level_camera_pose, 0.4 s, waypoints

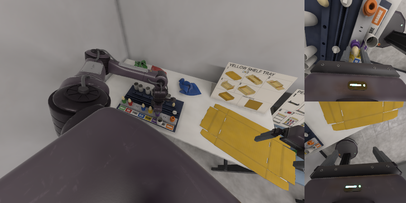R 448 402 49, 0 100 0, 72 0 -69, 110. L 38 642 338, 0 100 0, -14 0 -99, 31. Base. Head 44 57. Camera 1542, 0 84 54, 100 0 0
R612601262500600500572500431110 L510660334500600500486500401031 B500500500 E500500

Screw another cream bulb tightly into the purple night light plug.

R612600262500600500572500431110 L509660334500600500545500411000 E499500
